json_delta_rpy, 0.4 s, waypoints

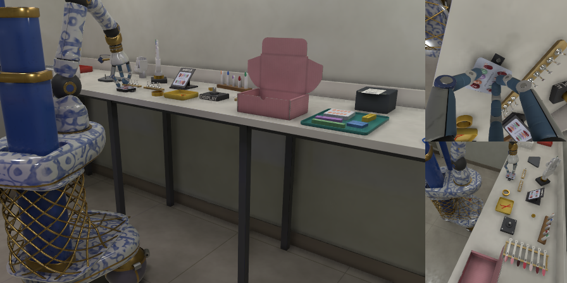R 485 -32 844, 18 -8 -98, 90 -39 20, 20, tips 0 -37 147, 7 4 147, -7 4 147. Base. Camera -1297 -922 1153, 92 24 -30, 24 -97 -1

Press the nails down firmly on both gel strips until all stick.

{"arm": {"position": {"x": 0.3, "y": -0.2, "z": 2.8}, "rotation": {"roll": 0.4, "pitch": 0.6, "yaw": 0.0}, "grip": 0.12, "thumb": {"thumb_x": 0.0, "thumb_y": 1.2, "thumb_z": 0.1}, "index": {"index_x": -0.6, "index_y": 0.1, "index_z": -0.2}, "middle": {"middle_x": 0.2, "middle_y": -0.3, "middle_z": 0.0}}}
